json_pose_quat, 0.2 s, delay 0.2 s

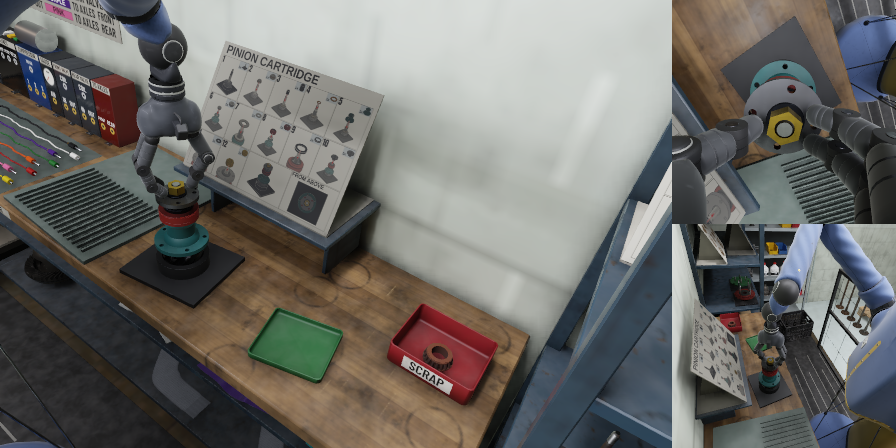R 549 132 225, -1 0 -100, -99 -14 1, 39, tips 0 -31 177, 15 30 178, -15 30 178. Base. Camera 528 -716 744, 33 74 -59, 94 -33 11
{"arm": {"position": [0.549, 0.132, 0.225], "rotation": [0.003, 0.756, -0.655, -0.003], "gripper": 0.039, "thumb": [0.000, -0.031, 0.177], "index": [0.015, 0.030, 0.178], "middle": [-0.015, 0.030, 0.178]}, "base": [0.000, 0.000, 0.000]}

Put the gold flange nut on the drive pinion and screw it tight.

{"arm": {"position": [0.548, 0.133, 0.227], "rotation": [0.000, 0.942, -0.336, -0.003]}}
